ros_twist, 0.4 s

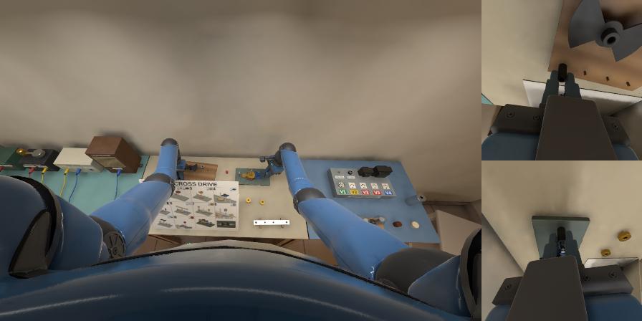R 554 -104 49, -10 29 -95, -95 -32 0, 15. L 486 382 44, -31 -2 -95, 6 -100 0, 15. Base. Camera 97 6 941, 51 5 -86, 9 -100 0

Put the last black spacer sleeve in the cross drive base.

right_twist: {linear: {x: -0.002, y: -0.002, z: 0.065}, angular: {x: 0.00, y: 0.00, z: 0.00}}
right_gripper: {position: 0.026}
left_twist: {linear: {x: 0.000, y: 0.000, z: 0.004}, angular: {x: 0.00, y: 0.00, z: 0.00}}
left_gripper: {position: 0.000}
cmd_vel: {linear: {x: 0.000, y: 0.000}, angular: {z: 0.000}}
